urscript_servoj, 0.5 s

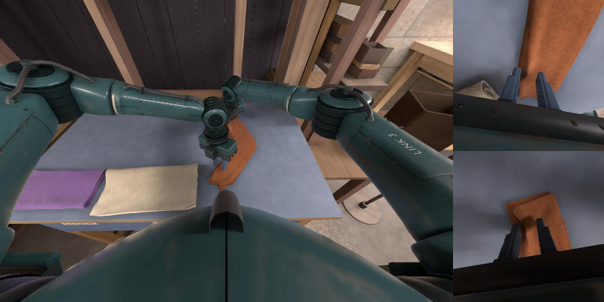R joints 84 3 -99 50 75 -59 32, 658 -6 810, 41 8 -91, 35 -93 8, 26. L joints 93 19 -108 100 93 -71 46, 408 22 811, -4 -4 -100, -54 -84 6, 26. Torso joints 319. Base. Head 0 50. Camera 106 0 1242, 64 0 -77, 0 -100 0
servoj([1.4643, 0.0493, -1.7359, 0.8697, 1.3029, -1.0369, 0.5581]) # right
rq_move(194) # right
servoj([1.6307, 0.3258, -1.8820, 1.7391, 1.6300, -1.2403, 0.8109]) # left
rq_move(194) # left
set_torso([0.319])
set_base([0.000, 0.000, 0.0000])
set_head([-0.0003, 0.8727])

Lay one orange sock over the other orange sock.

servoj([1.5515, 0.0903, -1.7182, 1.1049, 1.3297, -1.1733, 0.6286]) # right
rq_move(101) # right
servoj([1.6967, 0.4590, -1.8345, 1.7749, 1.6981, -1.3210, 0.6286]) # left
rq_move(157) # left
set_torso([0.324])
set_base([0.000, 0.000, -0.0003])
